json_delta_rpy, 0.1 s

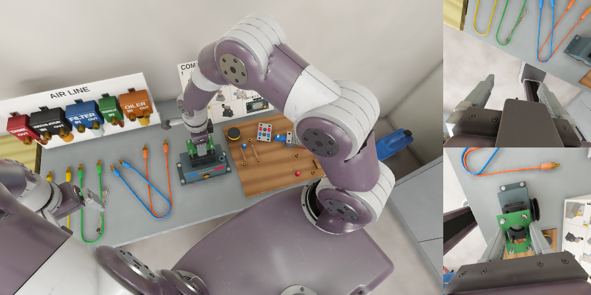R 438 -52 199, -1 -1 -100, 96 -27 0, 50. L 352 317 321, 0 0 -100, 0 -100 0, 94. Base. Camera 63 97 906, 41 -25 -88, -52 -85 0

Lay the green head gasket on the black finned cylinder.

{"right": {"position": {"x": 0.4, "y": -0.2, "z": -8.2}}}
